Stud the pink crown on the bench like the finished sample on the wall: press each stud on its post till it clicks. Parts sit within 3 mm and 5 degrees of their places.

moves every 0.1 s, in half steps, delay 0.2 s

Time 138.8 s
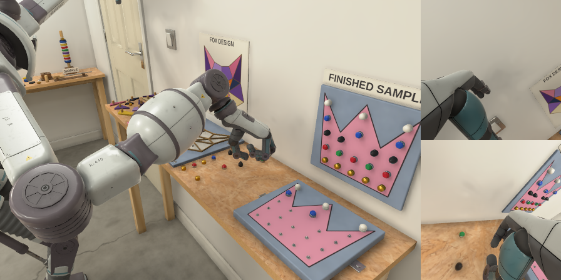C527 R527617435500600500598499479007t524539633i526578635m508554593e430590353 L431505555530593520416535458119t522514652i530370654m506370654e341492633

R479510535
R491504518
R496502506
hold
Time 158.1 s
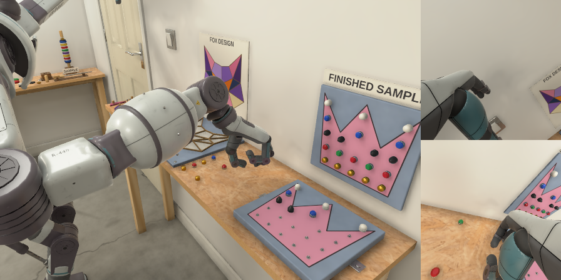C527 R524616427501600499600499509007t524539633i526578636m508554593e422575338 L431505555530593520416536458119t522514652i530370654m506370654e341492633

R452500592500486500500
R452500592500486500500
R452502592500486502500
R452502590500486502500
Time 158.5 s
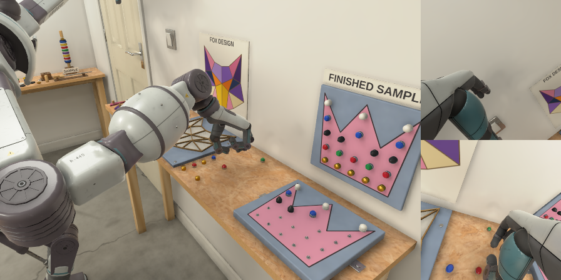C527 R514616447501600500598500519007t524539633i526578636m508554593e426585346 L431505555530593520416536458119t522514652i530370654m506370654e341492633

R452500590502486500500
R452500592502486500500e528540555
R450500592500488502500e531540561
R450500592500488502500
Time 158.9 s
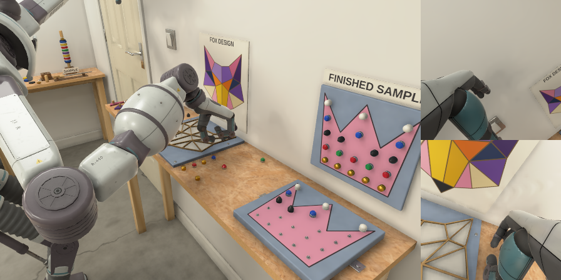C527 R503616467500600500596500530007t524539633i526578636m508554593e432595358 L431505555530593520416536458119t522514652i530370654m506370654e341492633

R452500592500486500500
R452500590500486500500
R450500590502486500500
R450500590502486500500
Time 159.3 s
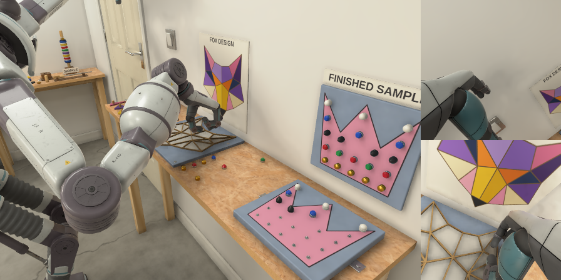C527 R492616487500600499592500539007t524539633i526578636m508554593e438604373 L431505555530593520416536458119t522514652i530370654m506370654e341492633

R450500592500486502500
R452500592500486502500e526524583
R452500592500488500500e522520581
R452500590500488500500e516522583
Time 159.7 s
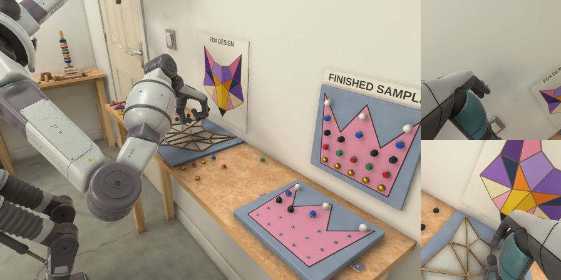C527 R480616510500600500587500549007t524539633i526578636m508554593e444611391 L431505555530593520416535458119t522514652i530370654m506370654e341492633

R450502588502486500500e512522582
R454504586502486500500e509520578
R459506576500488500500e505514570
R465508564500492500500e501512558
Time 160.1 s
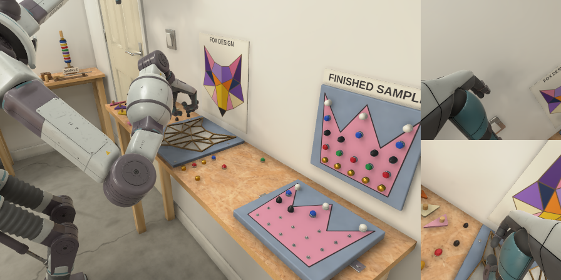C527 R471616527500600500582500557007t524539633i526578636m508554593e447615409 L431505555530593520416535458119t522514652i530370654m506370654e341492633

R472510547502494500500e498510542
R481510533502494500500
R491506516
hold
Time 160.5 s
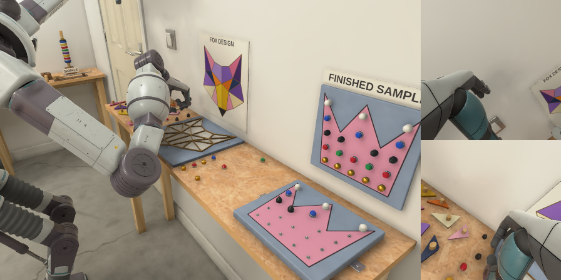C527 R465618538500600500579500561007t524539633i526578636m508554593e447617419 L431505555530593520416536458119t522514652i530370654m506370654e341492633

R500500500
hold
R498502500
R494520504
R492538506
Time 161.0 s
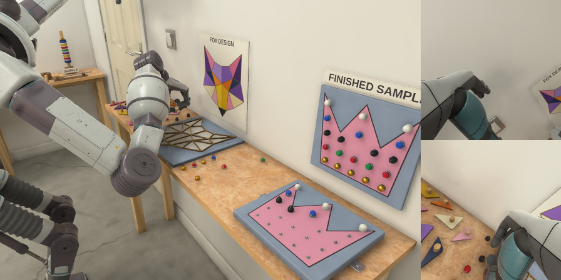C527 R464619539500600500579500561007t524539633i526578636m508554593e446618420 L431505555530593520416536458119t522514652i530370654m506370654e341492633

R494540504
R498534500
R498526500
R500516500t500502500i500498500
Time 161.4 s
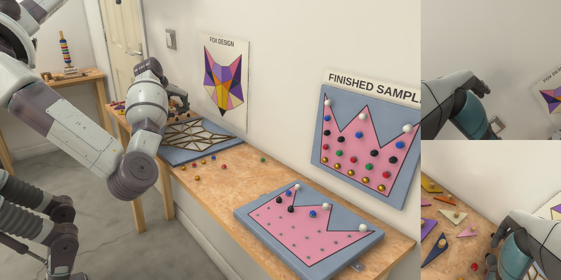C527 R463627539500600500579500561007t524539633i526578636m508554593e443621418 L431505555530593520416536458119t522514652i530370654m506370654e341492633

R500510500t500506500i500495500
R500506500
Ri501495500
Rt501503500i501494500
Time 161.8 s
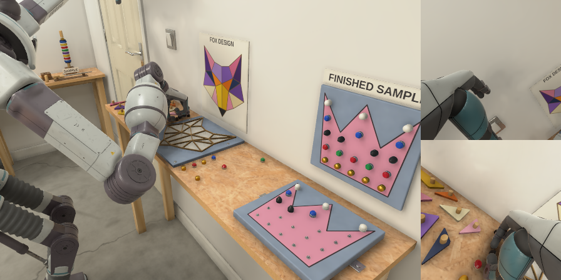C527 R463629539500600500579500561000t524543633i527574636m508554593e442622417 L431505555530593520416536458119t522514652i530370654m506370654e341492633

Rt501501498i501496498m500500499
Rm501500497
R500500500t501506497i501494497m501499496
R500486500m500500496
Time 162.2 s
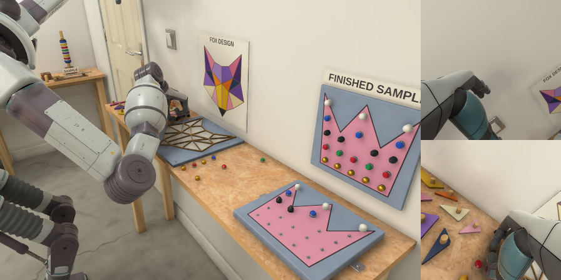C527 R463629539500600500579500561000t524543633i527572636m508554592e442622417 L431505555530593520416536458119t522514652i530370654m506370654e341492633

R502470498m500500496
R509456488500502502500t501507497i501493497m500500496
R517450473498504502500t501508497i501492496m500500497e522476491
R530460447498508500500t501509496m500500497e518474463
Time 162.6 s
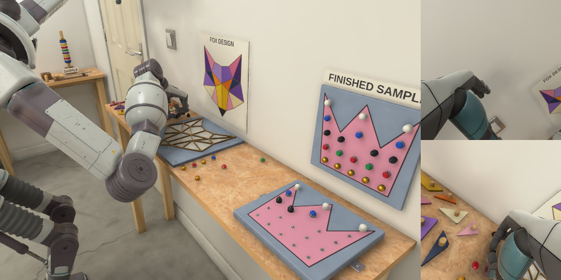C527 R464623538500600500579500561000t524543634i527572636m509554586e444620418 L431505555530593520416536458119t522514652i530370654m506370654e341492633

R543476424500510500500t501507497i501493496m500500496e507478436
R550490412500512500500e496482418
R550496408500514500500t501506497i501494497m500501497e490480412
R552500406500514500500m500501498
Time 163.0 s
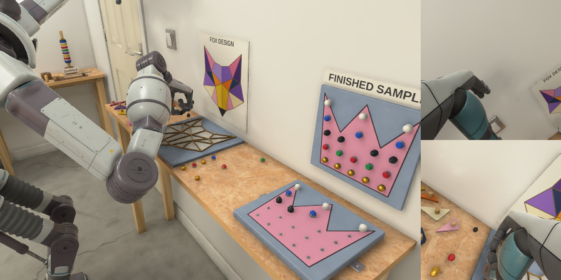C527 R472617524500600500583500555000t524543634i527572636m509554582e446615406 L431505555530593520416536458119t522514652i530370654m506370654e341492633

R552502408500514500500m500501498
R552500408498514500500t501507497m500501498
R550500408498514500500t501508497i501492496
R552500406498514500500t501507497i501493496e478464417
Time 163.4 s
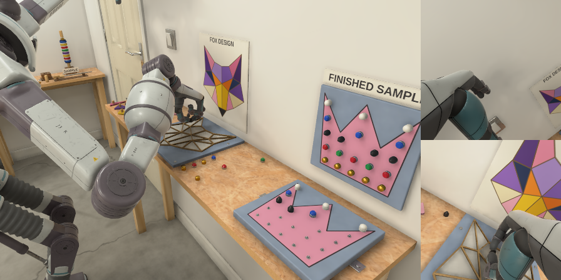C527 R483617503500600500589500546000t524543634i527572636m509555579e442610387 L431505555530593520416536458119t522514652i530370654m506370654e341492633

R552500408500514500500t501506497i501494496e478460417
R552500408500514500500i501494497
R552502406498514500500t501507497
R552500406498512498500t501506497
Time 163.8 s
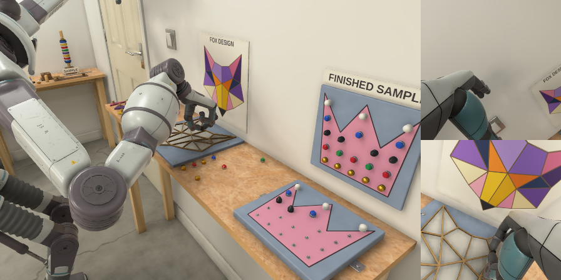C527 R495617483499600500593500536000t524543634i527572636m509556579e437602369 L431505555530593520416536458119t522514652i530370654m506370654e341492633

R550500408500512498500
R550500408500514500500t501507497i501493496
R552500408500514500500t502509496i502492495
R552500408500514500500t502510496i502491495e476448445
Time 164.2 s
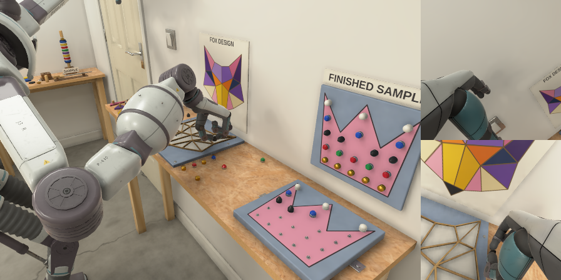C527 R507617460500600500597500526000t524543634i527572636m509556579e431593355 L431505555530593520416536458119t522514652i530370654m506370654e341492633

R552500406498514498500t501509496
R552500406498514500500t501507497i501493497
R550500408500514500500
R550500408500514500500
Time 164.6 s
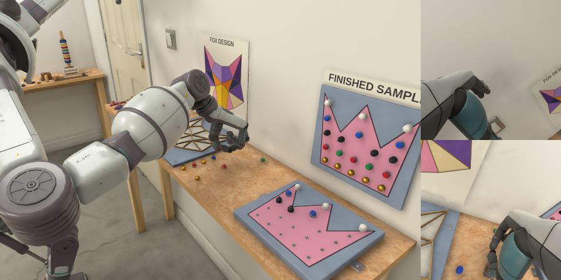C527 R517617441499600500599501517000t524543634i527572636m509556579e426582344 L431505555530593520416536458119t522514652i530370654m506370654e341492633

R552502408500514500500t501508497i501492496
R552500406500514498500t501509496i501491495
R550500406498514498500t502510495i502490494
R550500408498514500500t502511495i502489494e491464482
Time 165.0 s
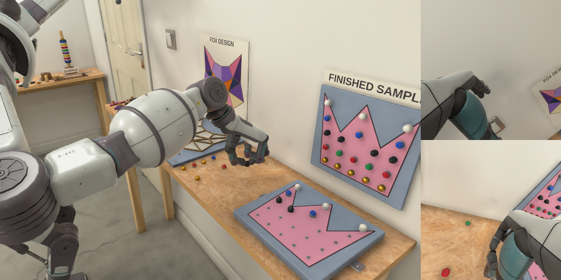C527 R529617421499600501600501506000t524543634i527572636m509556579e421573337 L431505555530593520416536458119t522514652i530370654m506370654e341492633

R552500408500514500500t502512494i502488493
R552500406500512498500
R550502408498512498500
R552500408498514498500
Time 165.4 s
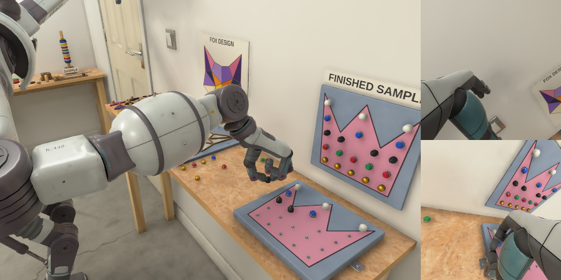C527 R540617401499600501600501496000t524543634i527572636m509556579e420566334 L431505555530593520416536458119t522514652i530370654m506370654e341492633

R552500408500514500500
R548500412500514500500
R546500418498514498500
R539506430498510498500
